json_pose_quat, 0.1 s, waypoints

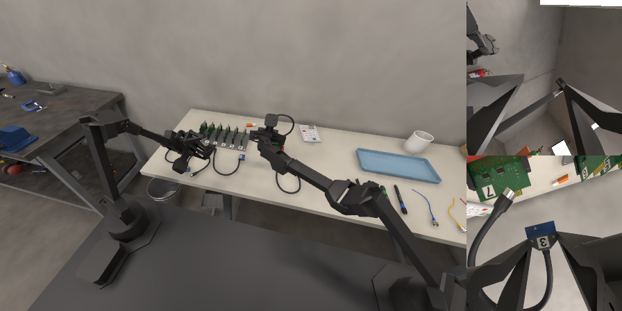R 565 40 159, 97 7 -23, -6 100 5, 34. L 290 222 266, -32 -75 58, -19 65 74, 55. Camera -128 21 659, 69 18 -71, 26 -97 0
{"right": {"position": [0.565, 0.040, 0.159], "rotation": [0.619, -0.010, 0.785, 0.038], "gripper": 0.034}, "left": {"position": [0.290, 0.222, 0.266], "rotation": [0.888, 0.418, -0.191, 0.018], "gripper": 0.055}}

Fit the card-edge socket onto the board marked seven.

{"right": {"position": [0.597, 0.031, 0.145], "rotation": [0.647, -0.011, 0.763, 0.007], "gripper": 0.024}, "left": {"position": [0.291, 0.221, 0.266], "rotation": [0.888, 0.417, -0.192, 0.016]}}
